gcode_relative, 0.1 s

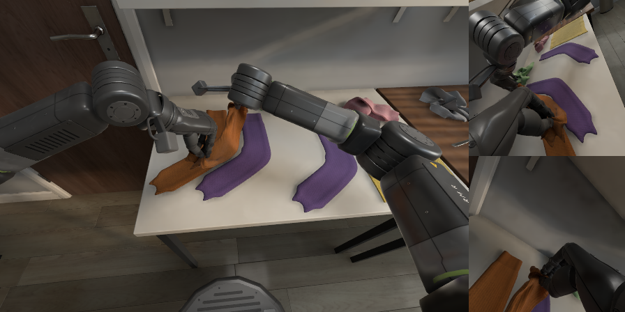R 651 -65 107, 31 -2 -95, 95 -8 32, 0, tips 16 35 124, 21 49 125, 4 47 125, -12 47 122, -28 49 109. L 459 37 106, 0 0 -100, -52 86 0, 0, tips 14 -40 125, 22 -51 126, 4 -50 125, -12 -47 122, -27 -49 109. Base. Head -5 42. Camera 164 -7 467, 61 -7 -79, -9 -100 2

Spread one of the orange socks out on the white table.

T1 G91 G1 X0.8 Y7.7 Z-4.3 A0.1 B1.4 C-0.4 S0.0
T2 G91 G1 X1.9 Y8.0 Z-3.9
